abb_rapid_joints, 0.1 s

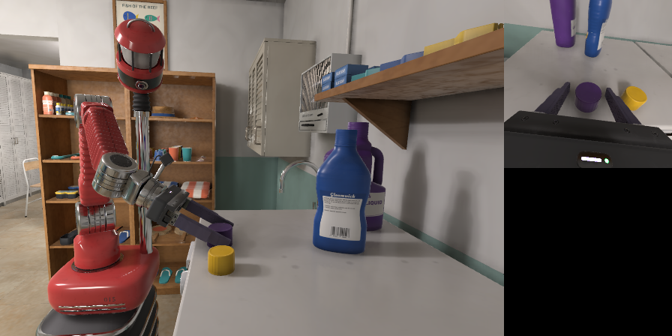R joints -29 12 105 75 49 -102, 484 479 1124, 9 88 -47, 99 -11 -1, 88. Camera 1076 467 1360, -98 11 -14, 11 99 3
MoveAbsJ [-28.7,12.3,104.7,75.2,48.7,-102.2], vmax, fine, tool0;
g_MoveTo 87.6;

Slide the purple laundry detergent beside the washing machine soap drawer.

MoveAbsJ [-28.2,11.1,103.9,73.7,49.7,-100.1], vmax, fine, tool0;
g_MoveTo 91.6;
